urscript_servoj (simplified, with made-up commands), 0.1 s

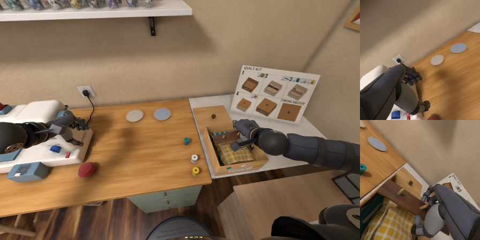R joints 44 82 -72 136 13 -61 73, 448 -321 154, 22 -15 -96, 97 4 22, 22, tips 17 21 107, 17 71 108, 6 45 63, -10 43 56, -22 42 51. L joints 33 84 -39 126 53 -51 53, 488 324 226, 13 -14 -98, -99 1 -14, 54, tips 15 -12 125, 21 -81 125, 4 -81 125, -13 -82 122, -28 -84 109. Torso joints 698. Base. Head -8 48. Camera 128 -11 658, 66 -9 -74, -14 -99 0
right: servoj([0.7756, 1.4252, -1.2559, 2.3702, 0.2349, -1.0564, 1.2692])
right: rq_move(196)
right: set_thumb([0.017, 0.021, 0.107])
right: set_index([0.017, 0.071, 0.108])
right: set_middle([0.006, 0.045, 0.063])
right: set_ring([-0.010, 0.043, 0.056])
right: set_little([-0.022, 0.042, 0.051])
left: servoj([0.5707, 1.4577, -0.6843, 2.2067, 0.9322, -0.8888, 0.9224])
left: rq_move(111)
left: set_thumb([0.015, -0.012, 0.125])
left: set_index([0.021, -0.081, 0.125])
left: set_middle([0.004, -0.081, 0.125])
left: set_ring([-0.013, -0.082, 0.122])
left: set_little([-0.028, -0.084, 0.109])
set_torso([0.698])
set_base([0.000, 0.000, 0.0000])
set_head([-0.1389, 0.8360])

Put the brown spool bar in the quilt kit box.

right: servoj([0.7290, 1.4001, -1.2800, 2.3499, 0.1462, -1.0543, 1.3162])
right: rq_move(237)
right: set_thumb([0.017, 0.031, 0.104])
right: set_index([0.019, 0.062, 0.105])
right: set_middle([0.006, 0.046, 0.063])
right: set_ring([-0.010, 0.043, 0.055])
left: servoj([0.5702, 1.4579, -0.6845, 2.2062, 0.9319, -0.8880, 0.9224])
left: set_thumb([0.015, -0.012, 0.124])
left: set_index([0.021, -0.082, 0.125])
left: set_middle([0.004, -0.082, 0.125])
set_base([0.000, 0.000, 0.0001])
